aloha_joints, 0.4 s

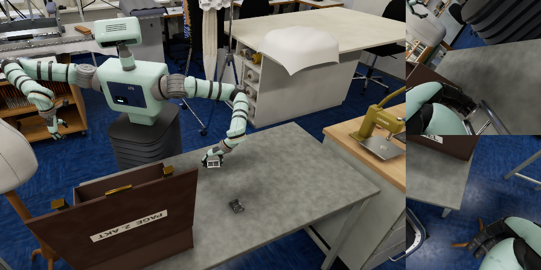R joints 99 81 -83 130 135 -97 92, 329 -206 241, -61 -7 -79, 78 9 -62, 34, tips 12 16 104, 18 63 105, 3 63 105. L joints -43 65 35 113 139 -91 -57, 206 463 94, 0 0 -100, -30 95 0, 57, tips 13 -3 105, 18 -73 105, 3 -73 106. Torso joints 258. Base. Camera 1057 682 935, -76 -24 -61, -29 96 -2
[-0.757, 1.130, 0.616, 1.968, 2.421, -1.593, -1.003, 0.71, 0.013, -0.003, 0.105, 0.018, -0.073, 0.105, 0.003, -0.073, 0.106, 1.735, 1.405, -1.451, 2.266, 2.348, -1.702, 1.601, 0.42, 0.012, 0.016, 0.104, 0.018, 0.063, 0.105, 0.003, 0.063, 0.105, 0.258, 0.000, 0.000, 0.000]

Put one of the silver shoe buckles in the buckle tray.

[-0.746, 1.280, 0.723, 1.986, 2.509, -1.549, -0.821, 0.53, 0.014, -0.020, 0.104, 0.017, -0.062, 0.104, 0.003, -0.067, 0.105, 1.735, 1.406, -1.451, 2.267, 2.347, -1.701, 1.601, 0.42, 0.012, 0.016, 0.104, 0.018, 0.063, 0.105, 0.003, 0.063, 0.105, 0.258, 0.000, 0.000, 0.000]
